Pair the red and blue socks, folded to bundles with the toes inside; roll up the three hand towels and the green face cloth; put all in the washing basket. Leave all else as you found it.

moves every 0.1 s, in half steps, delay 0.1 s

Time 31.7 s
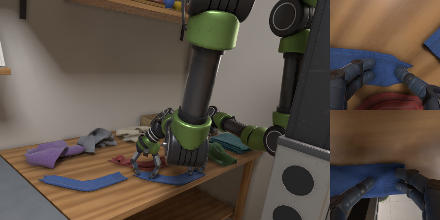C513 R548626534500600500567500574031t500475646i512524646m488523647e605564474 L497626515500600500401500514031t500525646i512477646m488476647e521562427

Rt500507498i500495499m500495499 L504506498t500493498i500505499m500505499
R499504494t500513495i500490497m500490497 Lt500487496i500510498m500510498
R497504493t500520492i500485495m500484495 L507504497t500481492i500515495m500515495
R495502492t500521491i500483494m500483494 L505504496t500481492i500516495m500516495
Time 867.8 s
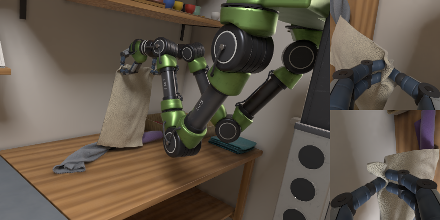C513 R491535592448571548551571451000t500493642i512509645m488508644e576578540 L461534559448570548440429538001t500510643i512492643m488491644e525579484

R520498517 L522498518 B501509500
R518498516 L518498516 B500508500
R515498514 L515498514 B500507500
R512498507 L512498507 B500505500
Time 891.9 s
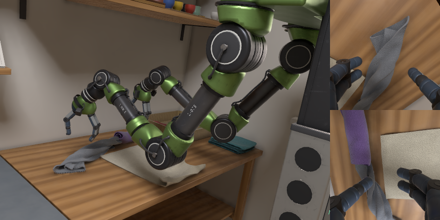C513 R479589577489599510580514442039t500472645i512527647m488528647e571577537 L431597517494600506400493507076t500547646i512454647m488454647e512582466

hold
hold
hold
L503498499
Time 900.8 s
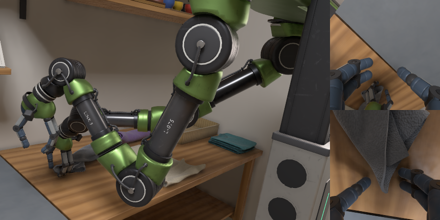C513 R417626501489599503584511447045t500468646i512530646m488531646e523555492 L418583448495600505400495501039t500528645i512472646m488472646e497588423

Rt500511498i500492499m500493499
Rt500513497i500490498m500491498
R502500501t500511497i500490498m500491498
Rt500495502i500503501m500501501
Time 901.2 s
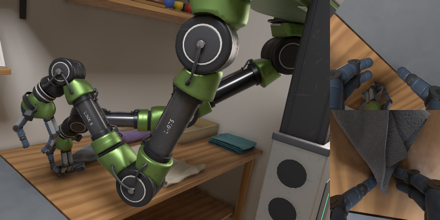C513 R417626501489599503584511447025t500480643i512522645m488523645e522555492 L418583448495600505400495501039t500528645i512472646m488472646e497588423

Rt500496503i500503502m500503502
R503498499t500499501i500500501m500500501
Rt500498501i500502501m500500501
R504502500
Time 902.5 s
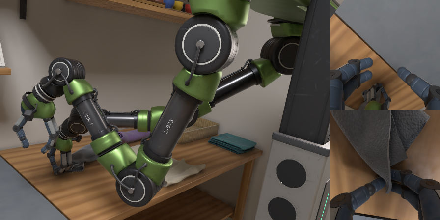C513 R417627501489599503584511447004t500492642i512512644m488513644e522555492 L418583448495600505400495501039t500528645i512472646m488472646e497588423

R503502499t500497502i500502502m500502501
hold
Rt500498501i500502502m500502501
hold
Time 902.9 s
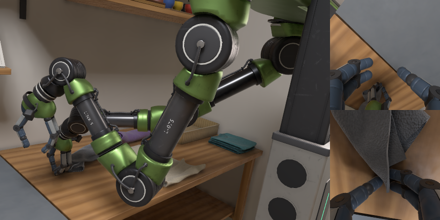C513 R416627501489599503584511447009t500487644i512513645m488514645e522554492 L419583448495600505400495501039t500528645i512472646m488472646e497588423

hold
Rm500502501
Rt500498501i500503501
R504502500i500502502m500500501
hold
Rt500502499i500501501
Rt500509496i500496498m500495498
Rt500515494i500491497m500490497
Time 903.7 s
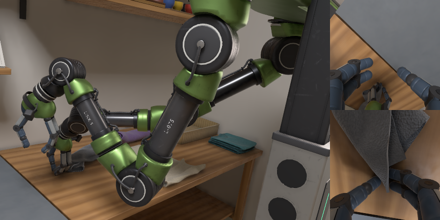C513 R416627501489599503584511447011t500485645i512513646m488514646e522554492 L419583448495600505400495501039t500528645i512472646m488472646e497588423

Rm500491497
Rt500515493i500488496m500488495
Ri500488495m500488495
hold
R503500499t500513494i500489496m500490496
R503502499t500512494i500490496
Rt500512495i500490497m500491497
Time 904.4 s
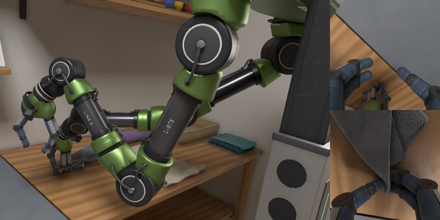C513 R416627501489599503584511447000t500493643i512509644m488509645e522554492 L419583448495600505400495501039t500528645i512472646m488472646e497588423

Rt500511495i500491497
Rm500492497
Rt500518490i500485494m500486493
R504502500t500519489i500484493m500485492
R504500500
Rt500519489m500485493
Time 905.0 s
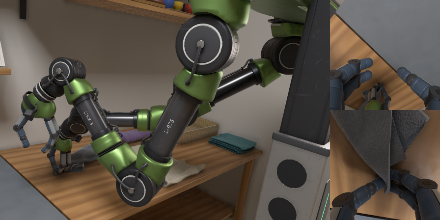C513 R416627501489599503584511447000t500493643i512510645m488509645e522554492 L419583448495600505400495501039t500528645i512472646m488472646e497588423

hold
hold
R507482504501500503500 L505500503
R511462509502498504500 L507502504
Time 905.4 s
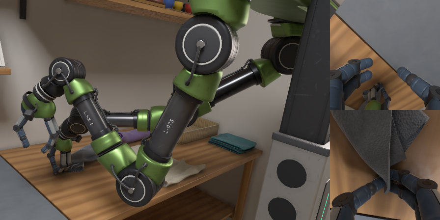C513 R416627501489599503584511447000t500493643i512510645m488509645e522554492 L419583448495600505400495501039t500528645i512472646m488472646e497588423

R513444513504498505500 L510502506
R516438515504498505500 L510502506
R516438515504498505500 L509502508501502503500
R516440515504498505500 L509504508
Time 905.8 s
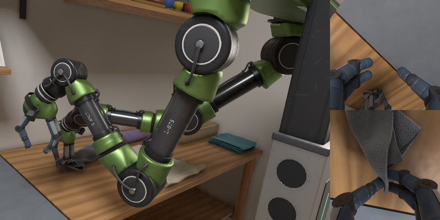C513 R418620503486599505584514448000t500493643i512510645m488508645e527560493 L419583449495600505400495501039t500528645i512472646m488472646e498588423

R516440515505498503500 L511504509
R517440518507498504500 L515504510500502500500
R519438522508500505500 L517504511
R521438523511500505500 L517504511502502501500
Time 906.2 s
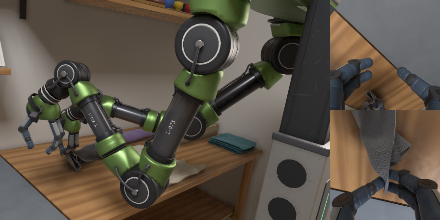C513 R420608506483598508584519450000t500493643i512510645m488508645e531564494 L421585451494600505400494502039t500528645i512472646m488472646e500589423

R522438521511500505500 L517504511502502501500
R522438521509500504500 L517502511
R521440523508498505500 L515504510501502503500
R521438523508498505500 L517504511
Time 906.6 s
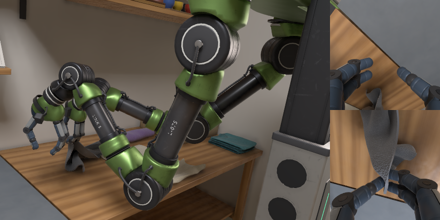C513 R423599510481597514584524451000t500493643i512510645m488508645e534567494 L423585453494600506400494503039t500528645i512472646m488472646e502589423

R523438524511500505500 L517504511500504500500
R526440522511500505500 L519504512500504500500
R533446523508500505500 L519506512502504501500
R538448522506502506500 L521506511502504501500
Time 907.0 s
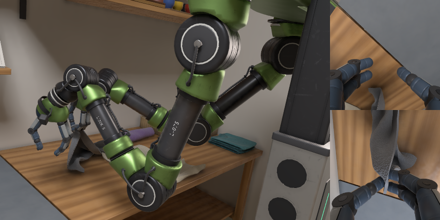C513 R427588514477596519583529453000t500493643i512510645m488508644e536569495 L426586455494600506400493505039t500528645i512472646m488472646e504590422

R543450523506502506500 L523506512502506501500
R546452520506502506500 L522506514499506502500
R548454521506502506500 L522506514499506502500
R548454521506502506500 L522506514501506503500
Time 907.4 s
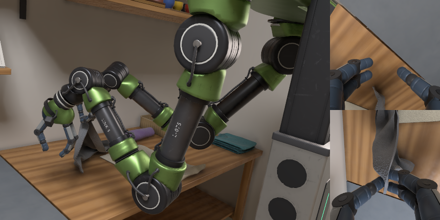C513 R433580518474594523582534453000t500493643i512509645m488508644e539572495 L429588457493600507401492508039t500528645i512472646m488472646e508591421

R548456521506502506500 L523508512502506501500
R548454521506502506500 L523508512502506501500
R548454521504504505500 L523506512
R545456519503504507500i500484493 L520506513499506502500
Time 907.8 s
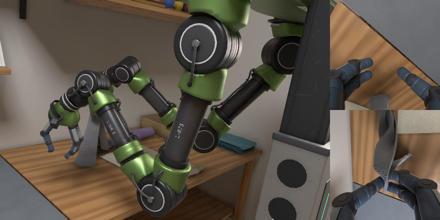C513 R442571522470592526579539454000t500493643i512509645m488508644e544575496 L433590459492599507401492511039t500528645i512472646m488472646e511591420

R534470514502502504500 L515504510
hold
hold
hold
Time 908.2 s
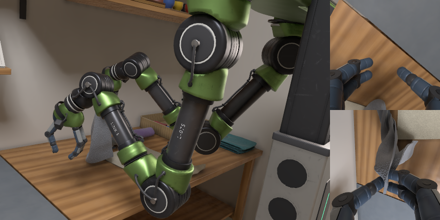C513 R447566524468591528578541453000t500493643i512509645m488508644e546577497 L435590461492599507401491514039t500528645i512472646m488472646e513592419

hold
L503498499
hold
hold
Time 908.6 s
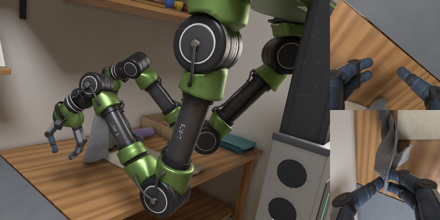C513 R447566524469591528578541453000t500493643i512509645m488508644e546577497 L435590461492599507401491514039t500528645i512472646m488472646e513592419

hold
hold
hold
hold
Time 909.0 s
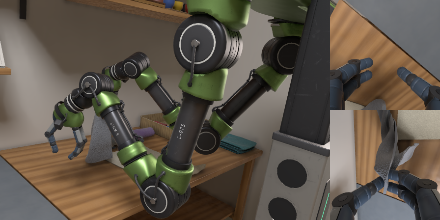C513 R447566524469591528578541453000t500493643i512509645m488508644e546577497 L435590461492599507401491514039t500528645i512472646m488472646e513592419

hold
hold
hold
hold
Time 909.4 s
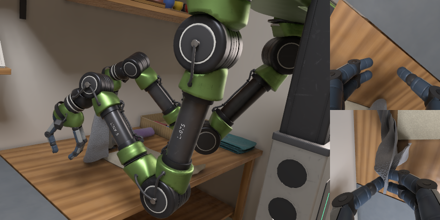C513 R447566524469591528578541453000t500493643i512509645m488508644e546577497 L435590461492599507401491514039t500528645i512472646m488472646e513592419

hold
hold
hold
hold
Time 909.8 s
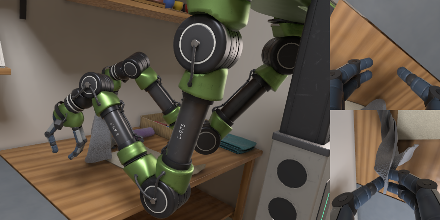C513 R447566524469591528578541453000t500493643i512509645m488508644e546577497 L435590461492599507401491514039t500528645i512472646m488472646e513592419

hold
hold
hold
hold
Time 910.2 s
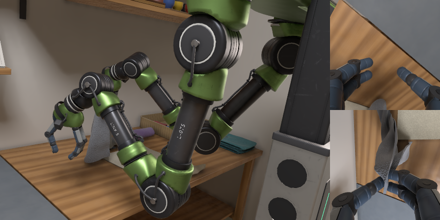C513 R447566524469591528578541453000t500493643i512509645m488508644e546577497 L435590461492599507401491514039t500528645i512472646m488472646e513592419

hold
hold
hold
hold
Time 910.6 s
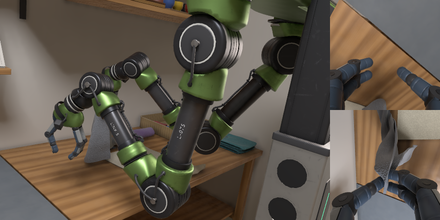C513 R447566524469591528578541453000t500493643i512509645m488508644e546577497 L435590461492599507401491514039t500528645i512472646m488472646e513592419

hold
hold
hold
hold
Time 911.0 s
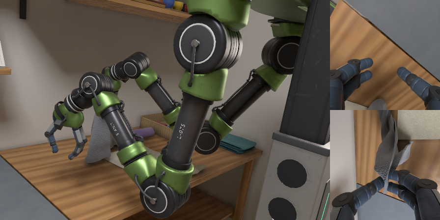C513 R447566524469591528578541453000t500493643i512509645m488508644e546577497 L435590461492599507401491514039t500528645i512472646m488472646e513592419

hold
hold
hold
hold
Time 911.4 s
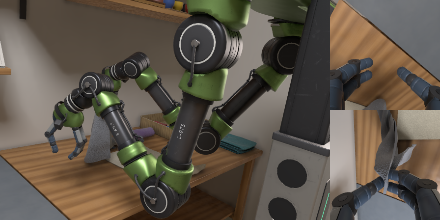C513 R447566524469591528578541453000t500493643i512509645m488508644e546577497 L435590461492599507401491514039t500528645i512472646m488472646e513592419

hold
hold
hold
hold
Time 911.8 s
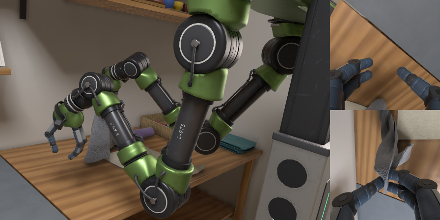C513 R447566524469591528578541453000t500493643i512509645m488508644e546577497 L435590461492599507401491514039t500528645i512472646m488472646e513592419

hold
hold
hold
R511510505500502500500 L506500506
R520524510498504499500 L510502511500502500500
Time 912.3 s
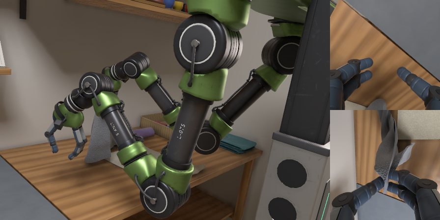C513 R447566524469591528578541453000t500493643i512509645m488508644e546577497 L435590461492599507401491514039t500528645i512472646m488472646e513592419

R526534514497504498500 L511502516500504500500
R528536516495504497500 L513502518
R530534517495504497500 L513504520502504501500
R534534517495504497500 L514504523502504501500
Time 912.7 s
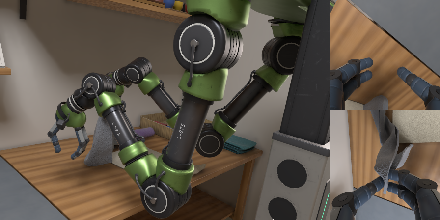C513 R450571526470592527578540451000t500493643i512509645m488508644e549579498 L436591463492599507402491515039t500528645i512472646m488472646e513592420

R539528520497504498500 L517504530500506500500
R547520523497506498500 L518504535498510499500
R554514527497506498500 L521504542498512499500
R557512529495508497500 L522506547498512499500
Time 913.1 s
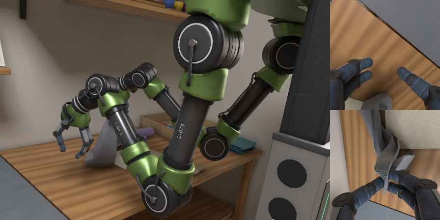C513 R457577530473593525577537447000t500493643i512509645m488508644e555582499 L439592469493599507402491520039t500528645i512472646m488472646e514592420

R559510531495508497500 L523506550500512500500
R559510531494508498500 L523506550500512500500
R559510531496506500500 L523504550500512500500
R559512531497506498500 L523506550498512499500
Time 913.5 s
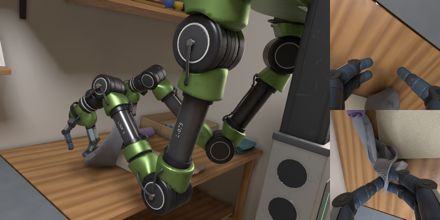C513 R467579535475594523575534443000t500493643i512509645m488508644e561585500 L442593477493600507404492527039t500528645i512472646m488472646e514591422

R557516527495506497500 L523506550498512499500
R555522526495506497500 L523508550498512499500
R554526523496506495500 L523510550498514499500
R554528523496506495500 L523510550498516499500
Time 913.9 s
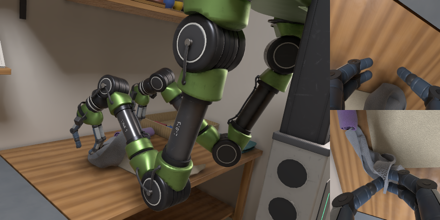C513 R477582540477595521573531439000t500493643i512509645m488508644e568587501 L446595486494600506406493534039t500528645i512472646m488472646e513591425

R554528520494504494500 L523510550498516499500
R553530522493504496500 L524510551498516499500
R553530522495504497500 L524512551498516499500
R553530522495506497500 L521510552498516499500
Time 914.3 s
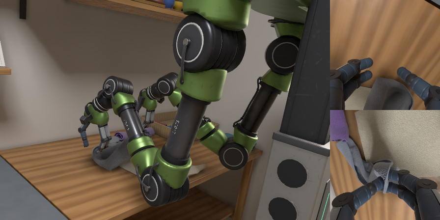C513 R486588544480596519572527437000t500493643i512509645m488508644e575590501 L449597495496600505410494543039t500528645i512472646m488472646e512590428

R554528520495506497500 L521510552498514499500
R552530519494506494500 L523510550498514499500
R554530520496504495500 L523510550498516499500
R549528520496504495500 L522510547498516499500
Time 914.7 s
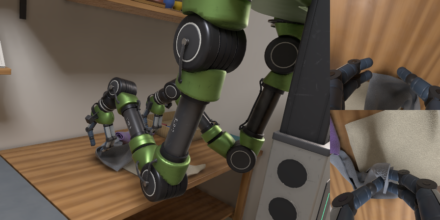C513 R495593548483597516571523433000t500493643i512509645m488508644e583591501 L453599504497600503414495551039t500528645i512472646m488472646e511590432

R536518514 L516506534
R517508506498502499500
hold
hold
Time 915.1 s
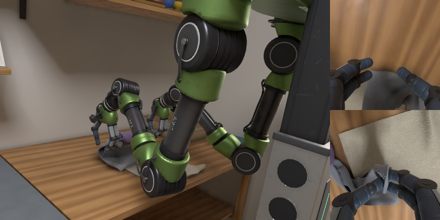C513 R500596550485598515570521432000t500493643i512509645m488508644e587592499 L456600510497600503417496556039t500528645i512472646m488472646e511589435

hold
hold
hold
hold
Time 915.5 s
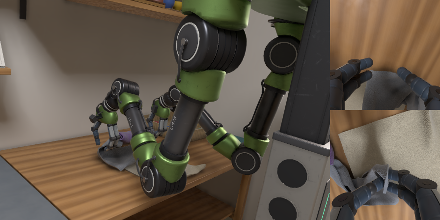C513 R500596550485598515570521432000t500493643i512509645m488508644e587592499 L455600510497600503417496556039t500528645i512472646m488472646e511589435

R502500497
hold
hold
R501498498
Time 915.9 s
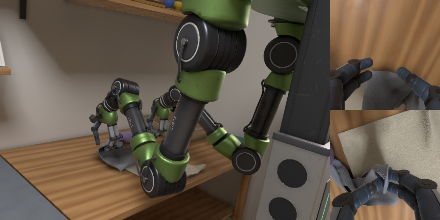C513 R500597550485598515570521432000t500493643i512509645m488508644e588592499 L455600510497600503417496556039t500528645i512472646m488472646e511589435

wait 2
R502502501 L517508504498504499500t500501500
R503504502498500499500 L531516511498508499500t500502500i500499500m500499500
R505508503 L544522514497512498500
R505508503 L547524516497512498500t500502500i500498500m500498500
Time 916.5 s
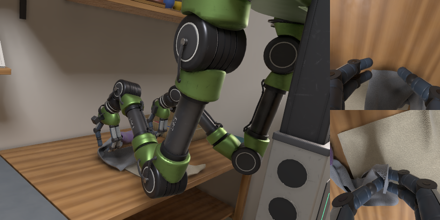C513 R500597550485598514570521432000t500493643i512509645m488508644e588592499 L457602510498600502418497557040t500529645i512472646m488472646e511589434

R505508503498500499500 L547524516498512496500
R505508503 L547524516499512497500i500498500
R505508503 L545524515499512497500m500499500
R505508503498500499500 L544522514498512499500
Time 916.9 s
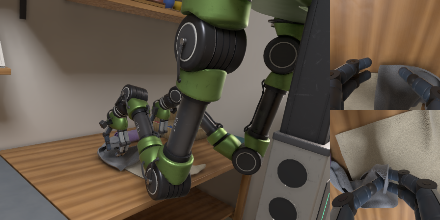C513 R501599551486598513570519432000t500493643i512509645m488508644e588592499 L466606514500600501423499564043t500531645i512470646m488470646e514590433

L531516508
L517508504
hold
hold
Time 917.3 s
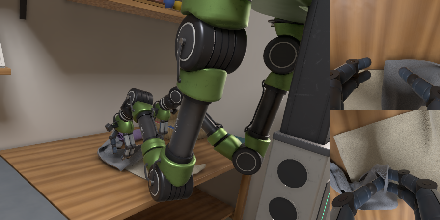C513 R501600551486598512571519432000t500493643i512509645m488508644e588592499 L471609515500600500426500567044t500531645i512470646m488470646e516590432

hold
L505520510502506501500t500498500i500501500m500501500
L509542520503510502500t500495499i500504499m500504499
L510556525502514504500t500499500i500501500m500501500
L511556524504514505500t500494499i500506499m500506499
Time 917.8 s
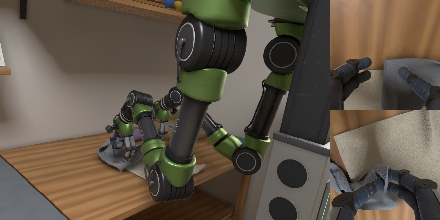C513 R501600551486598512571519432000t500493643i512509645m488508644e588592499 L472612517500600500428499569041t500529645i512471646m488471646e516590431

L509548520t500499500i500500501m500501500
L507542512t500494499i500504499m500504499
L505534508t500503501i500498501m500498501
L503530502
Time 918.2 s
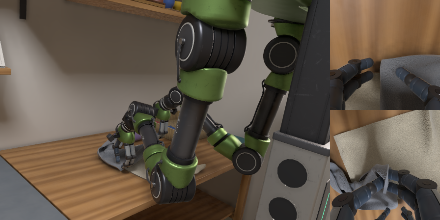C513 R501600551486598512571519432000t500493643i512509645m488508644e588592499 L473620521498600502432497573035t500526644i512473646m488474646e517591430

L503518499i500498501
hold
hold
hold
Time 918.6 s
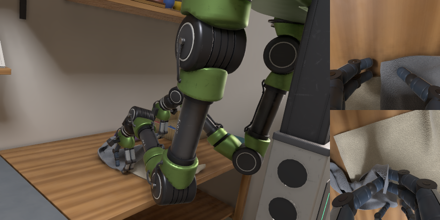C513 R501600551486598512571519432000t500493643i512509645m488508644e588592499 L473625521498600502432497573039t500528645i512472647m488473647e518591429

hold
L500502500
L500504500
L501504498t500497499i500503499m500503499
L501504498t500497500i500504500m500503500
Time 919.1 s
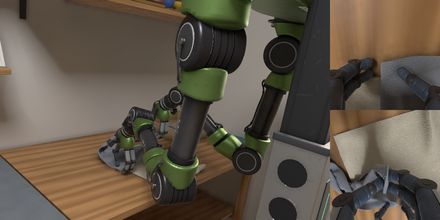C513 R501600551486598512571519432000t500493643i512509645m488508644e588592499 L473626521498600502432497573039t500528645i512472647m488472647e518591429

Lt500496499i500504499m500504499
Lt500488497i500509498m500509498
Lt500498500i500502500m500502500
L501502498t500493499i500506499m500506499
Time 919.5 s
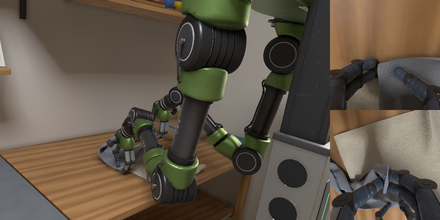C513 R501600551486598512571519432000t500493643i512509645m488508644e588592499 L473626521498600502432497573025t500521643i512479645m488479645e518591429

Lt500505502i500497501m500497501
L501502498t500504502i500498501m500498501
L501502498t500499500i500501500m500501500
L501504498t500494499i500506499m500506499
Lt500492498i500508498m500508498
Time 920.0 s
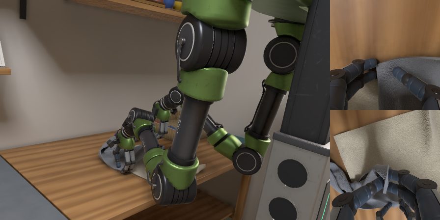C513 R501600551486598513571519432000t500493643i512509645m488508644e588592499 L473626521497600502432497573026t500521644i512478646m488478646e518591429

Lt500500501i500501500m500501500
L501502498t500495499i500504499m500504499
Lt500489497i500508498m500508498
L501504498t500486495i500511497m500511497
